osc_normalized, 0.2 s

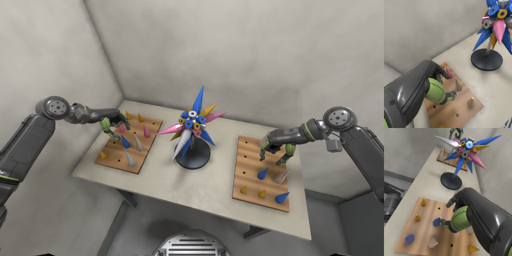R 378 -271 883, -27 12 -95, 43 90 -1, 22, tips 14 21 125, 15 72 126, 7 43 74, -10 40 66, -21 39 60. L 486 261 892, -19 -33 -92, -88 48 1, 22, tips 15 -21 125, 15 -73 125, 6 -44 74, -10 -40 66, -21 -39 59. Base. Head 0 52. Camera 98 0 1417, 61 0 -79, 0 -100 0

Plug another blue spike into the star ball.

[-0.035, -0.010, -0.085, -0.016, -0.069, 0.106, 0.55, 0.000, 0.000, 0.000, 0.000, 0.000, 0.000, 0.000, 0.000, 0.000, 0.000, 0.000, 0.000, 0.000, 0.000, 0.000, 0.126, 0.126, -0.095, 0.154, -0.095, -0.072, 0.53, 0.000, 0.000, 0.000, 0.000, 0.000, 0.000, 0.000, 0.000, 0.000, 0.000, 0.000, 0.000, 0.000, 0.000, 0.000, 0.000, 0.000, 0.000, 0.000, 0.000]
